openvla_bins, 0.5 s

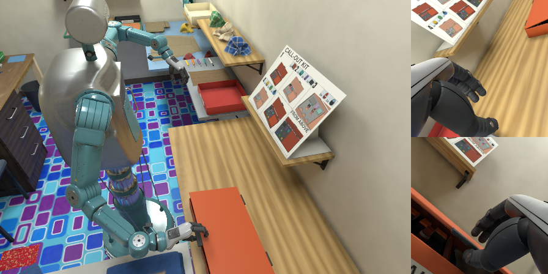R -20 362 945, 67 42 61, 69 -64 -33, 23, tips 16 28 124, 21 66 126, 4 67 126. L -143 -292 1372, 6 82 57, -89 -22 41, 39, tips 15 -20 124, 21 -74 125, 4 -74 126. Base. Camera 1012, 0 -75 -66

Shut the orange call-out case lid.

127 136 134 130 130 126 65 128 127 127 128 128 128 128 128 128 128 128 128 128 128 128 104 128 128 128 128 128 128 128 128 128 128 128 128
